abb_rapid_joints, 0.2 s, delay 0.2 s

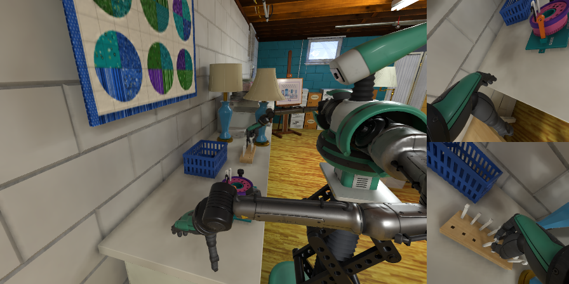R joints 118 103 -125 111 73 -47 13, 418 -467 107, 0 -1 -100, 100 1 0, 0, tips 15 35 124, 16 57 125, 7 44 69, -10 40 61, -21 39 55. L joints 30 90 -36 92 116 -54 -48, 445 456 136, 0 1 -100, -77 63 1, 96, tips 15 17 120, 21 -111 122, 4 -112 123, -12 -112 118, -28 -109 99. Torso joints 356. Base. Camera 303 800 548, 28 -90 -34, -96 -29 -1
T_ROB_R: MoveAbsJ [117.7,103.1,-124.8,111.1,72.9,-47.1,13.4], vmax, fine, tool0;
T_ROB_R: g_MoveTo 0.0;
T_ROB_R: Set_thumb [14.8,35.5,123.9];
T_ROB_R: Set_index [16.4,57.4,125.5];
T_ROB_R: Set_middle [6.6,43.5,68.6];
T_ROB_R: Set_ring [-9.8,39.7,60.7];
T_ROB_R: Set_little [-20.7,39.5,55.1];
T_ROB_L: MoveAbsJ [30.2,90.3,-36.2,92.2,116.0,-54.2,-47.7], vmax, fine, tool0;
T_ROB_L: g_MoveTo 96.0;
T_ROB_L: Set_thumb [14.6,17.1,120.4];
T_ROB_L: Set_index [20.8,-110.9,121.9];
T_ROB_L: Set_middle [3.6,-111.5,123.0];
T_ROB_L: Set_ring [-12.5,-112.0,118.5];
T_ROB_L: Set_little [-28.4,-109.0,98.7];
Set_torso [355.8];
Set_base [0.0,0.0,0.0];

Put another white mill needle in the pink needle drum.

T_ROB_R: MoveAbsJ [118.2,103.6,-122.1,112.0,74.1,-50.3,12.8], vmax, fine, tool0;
T_ROB_R: Set_thumb [16.4,47.0,120.3];
T_ROB_R: Set_index [18.0,45.9,121.5];
T_ROB_R: Set_middle [6.7,43.6,64.2];
T_ROB_R: Set_ring [-9.8,40.9,57.3];
T_ROB_R: Set_little [-21.0,40.0,52.7];
T_ROB_L: Set_thumb [14.7,17.4,120.4];
T_ROB_L: Set_middle [4.1,-111.4,122.8];
T_ROB_L: Set_ring [-12.5,-111.8,118.5];
T_ROB_L: Set_little [-28.3,-108.9,98.8];
Set_base [-0.1,0.0,0.0];
